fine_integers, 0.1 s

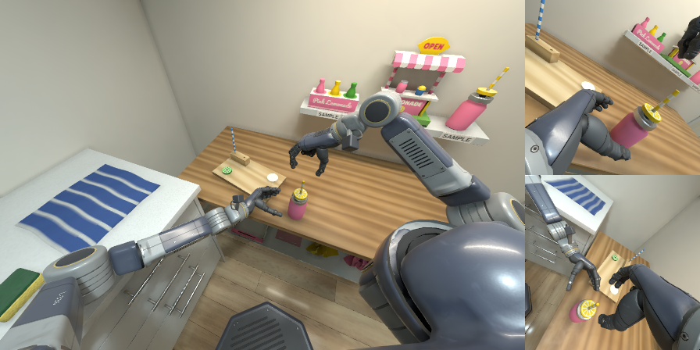R 430 -279 262, -3 3 -100, 76 65 0, 62, tips 15 8 124, 24 85 126, 6 85 125, -10 40 66, -21 39 59. L 451 -206 86, -30 -89 -35, -95 32 0, 92, tips 15 7 124, 21 -101 126, 4 -100 125, -12 -101 122, -28 -100 104. Base. Head -19 47. Camera 109 -28 639, 65 -22 -73, -32 -95 0
42980,-27932,26232,-12884,-28181,-288,6166,1541,834,12435,2383,8503,12567,638,8498,12519,-981,4029,6580,-2097,3886,5946,45076,-20597,8566,11745,-16360,8129,9202,1547,658,12409,2139,-10055,12562,419,-10034,12519,-1232,-10065,12187,-2779,-10021,10426,0,0,0,-3298,8136

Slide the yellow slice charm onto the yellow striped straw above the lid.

done
